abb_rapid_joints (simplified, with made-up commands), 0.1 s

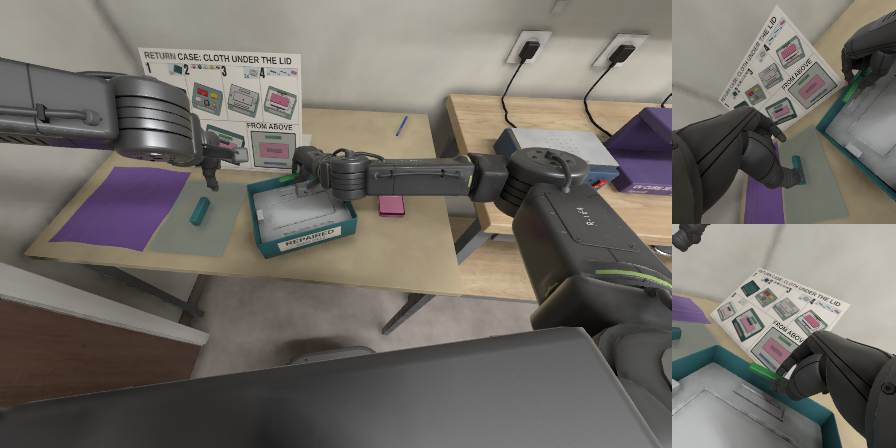R joints 73 32 -91 111 15 -51 92, 547 37 932, 28 41 -87, 89 23 40, 1, tips 13 29 105, 13 47 106, 5 38 53, -8 36 47, -18 35 43. L joints 137 41 -133 131 69 -68 89, 467 176 1026, 2 18 -98, -100 -4 -3, 27, tips 12 -12 104, 12 -66 105, 5 -36 62, -9 -34 55, -18 -33 50. Torso joints 692. Base. Camera 124 -8 1349, 54 -7 -84, -12 -99 0
T_ROB_R: MoveAbsJ [73.4,32.2,-91.0,111.3,14.8,-51.5,92.0], v10, fine, tool0;
T_ROB_R: g_MoveTo 1.4;
T_ROB_R: Set_thumb [12.8,28.6,104.7];
T_ROB_R: Set_index [13.4,47.4,105.8];
T_ROB_R: Set_middle [5.1,37.8,53.1];
T_ROB_R: Set_ring [-8.1,36.4,47.2];
T_ROB_R: Set_little [-18.3,34.6,43.4];
T_ROB_L: MoveAbsJ [137.5,40.7,-133.0,130.8,69.2,-67.7,89.3], v10, fine, tool0;
T_ROB_L: g_MoveTo 26.9;
T_ROB_L: Set_thumb [12.4,-11.9,104.0];
T_ROB_L: Set_index [12.0,-66.4,105.1];
T_ROB_L: Set_middle [5.3,-36.4,62.0];
T_ROB_L: Set_ring [-8.7,-34.1,55.2];
T_ROB_L: Set_little [-18.4,-32.9,50.0];
Set_torso [692.0];
Set_base [0.0,0.0,0.0];

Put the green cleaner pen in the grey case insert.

T_ROB_R: MoveAbsJ [68.6,28.6,-90.3,107.0,7.3,-52.9,95.4], v200, fine, tool0;
T_ROB_R: g_MoveTo 0.0;
T_ROB_R: Set_thumb [14.0,38.4,101.7];
T_ROB_R: Set_index [15.3,37.7,102.9];
T_ROB_R: Set_middle [5.1,37.9,53.4];
T_ROB_R: Set_ring [-8.2,36.5,47.0];
T_ROB_R: Set_little [-18.0,34.6,43.4];
T_ROB_L: g_MoveTo 26.8;
T_ROB_L: Set_thumb [12.5,-11.8,104.1];
T_ROB_L: Set_index [12.1,-66.6,105.1];
T_ROB_L: Set_middle [5.3,-36.3,61.5];
T_ROB_L: Set_ring [-8.7,-34.1,55.3];
T_ROB_L: Set_little [-17.8,-32.8,49.4];
Set_base [0.1,0.2,0.0];
